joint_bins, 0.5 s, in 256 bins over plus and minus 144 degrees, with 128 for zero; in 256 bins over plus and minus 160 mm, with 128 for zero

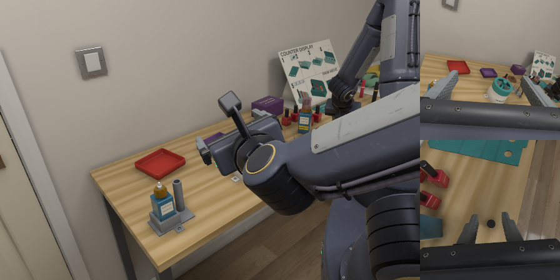R joints 35 9 -19 133 74 -32 138, 196 -548 70, -6 -59 -80, -100 9 0, 40. L joints 9 -15 -4 139 84 51 68, 368 121 323, 63 -76 -16, -70 -65 30, 110. Torso joints 502. Base. Camera 162 572 564, 43 -77 -47, -89 -45 -7

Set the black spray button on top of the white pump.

131 136 129 128 115 128 143 93 128 128 128 128 128 128 128 255 128 128 128 128
